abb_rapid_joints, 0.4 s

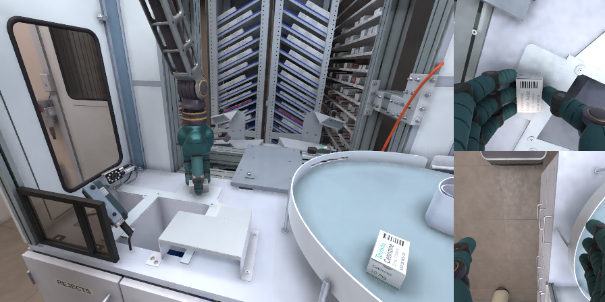R joints -21 41 16 88 -30 67 -40, 640 127 300, 0 0 -100, 0 100 0, 202, tips 0 -119 232, 37 116 235, 0 116 235, -37 116 235. L joints 85 22 2 111 -7 28 37, 105 787 37, 0 0 -100, 41 -91 0, 44, tips 0 37 231, 37 -35 234, 0 -35 234, -37 -35 234. Torso joints 69. Camera 382 153 449, -23 89 -38, 97 25 0
T_ROB_R: MoveAbsJ [-20.9,41.3,16.1,88.3,-29.6,66.7,-40.2], vmax, fine, tool0;
T_ROB_R: g_MoveTo 201.7;
T_ROB_R: Set_thumb [0.0,-119.0,232.1];
T_ROB_R: Set_index [36.8,116.4,234.7];
T_ROB_R: Set_middle [0.0,116.4,234.7];
T_ROB_R: Set_ring [-36.8,116.4,234.7];
T_ROB_L: MoveAbsJ [84.6,21.8,2.3,110.9,-7.2,27.6,37.1], vmax, fine, tool0;
T_ROB_L: g_MoveTo 43.6;
T_ROB_L: Set_thumb [0.0,36.7,231.2];
T_ROB_L: Set_index [36.8,-35.1,234.0];
T_ROB_L: Set_middle [0.0,-35.2,234.1];
T_ROB_L: Set_ring [-36.8,-35.2,234.0];
Set_torso [69.3];

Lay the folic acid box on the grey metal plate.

T_ROB_R: MoveAbsJ [-20.9,41.2,16.1,88.4,-29.6,66.7,-40.2], vmax, fine, tool0;
T_ROB_L: MoveAbsJ [84.6,20.8,2.3,111.0,-7.1,28.4,37.0], vmax, fine, tool0;
T_ROB_L: g_MoveTo 25.9;
T_ROB_L: Set_thumb [0.0,25.7,228.6];
T_ROB_L: Set_index [36.9,-27.6,232.3];
T_ROB_L: Set_middle [0.0,-27.4,232.2];
T_ROB_L: Set_ring [-36.9,-27.3,232.2];
